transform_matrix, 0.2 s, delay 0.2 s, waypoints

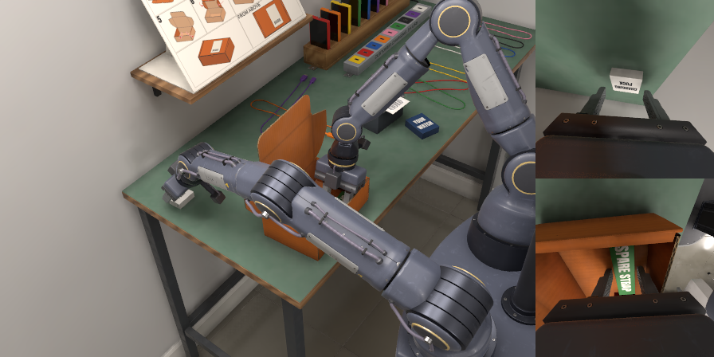R 439 -55 23, 0 24 -97, -100 -1 0, 44. L 800 112 42, 60 -14 -79, 9 99 -11, 68. Base. Camera -90 802 1054, 48 -56 -68, -80 -59 -8
right matrix: 0.011 -1.000 -0.002 0.439 -0.972 -0.011 0.235 -0.055 -0.235 -0.001 -0.972 0.023; gripper: 0.044
left matrix: -0.793 0.093 0.602 0.800 0.007 0.990 -0.143 0.112 -0.609 -0.110 -0.785 0.042; gripper: 0.068
base: 0.000 0.000 0.000

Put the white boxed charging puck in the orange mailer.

right matrix: 0.009 -1.000 0.002 0.439 -0.972 -0.009 0.236 -0.055 -0.236 -0.004 -0.972 0.023
left matrix: -0.795 0.096 0.598 0.804 0.014 0.990 -0.140 0.111 -0.606 -0.103 -0.789 0.024; gripper: 0.065
base: 0.000 0.000 0.001
